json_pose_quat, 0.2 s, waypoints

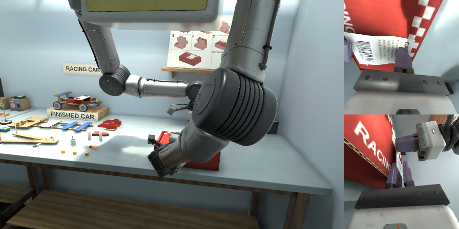R 162 -69 92, 97 -23 -5, 5 1 100, 11. L 260 -73 87, 1 0 -100, 99 12 1, 0. Base. Camera -525 -188 395, 93 25 -28, 27 -96 4
{"right": {"position": [0.162, -0.069, 0.092], "rotation": [0.545, 0.562, 0.455, 0.424], "gripper": 0.011}, "left": {"position": [0.260, -0.073, 0.087], "rotation": [0.002, 0.664, 0.748, 0.003], "gripper": 0.000}, "base": [0.000, 0.000, 0.000]}

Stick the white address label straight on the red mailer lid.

{"right": {"position": [0.133, -0.078, 0.092], "rotation": [0.543, 0.561, 0.458, 0.425], "gripper": 0.023}, "left": {"position": [0.259, -0.071, 0.081], "rotation": [0.002, 0.663, 0.748, 0.001]}}
